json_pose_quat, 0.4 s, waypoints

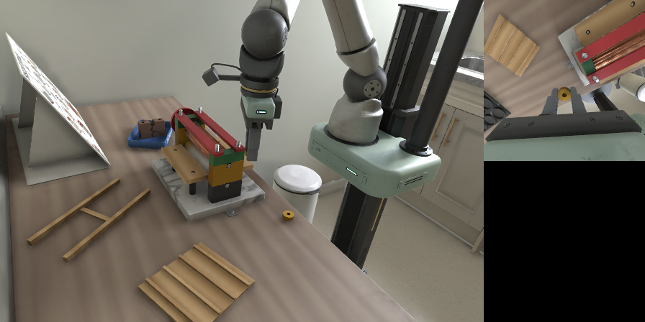R 500 138 176, 0 0 -100, -43 -90 0, 23. Base. Camera 851 637 506, -48 -72 -50, -86 51 8
{"arm": {"position": [0.500, 0.138, 0.176], "rotation": [0.000, -0.976, 0.219, -0.001], "gripper": 0.023}, "base": [0.000, 0.000, 0.000]}

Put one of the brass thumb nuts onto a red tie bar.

{"arm": {"position": [0.490, 0.076, 0.192], "rotation": [0.001, -0.993, 0.119, -0.002], "gripper": 0.000}, "base": [0.000, 0.001, 0.000]}
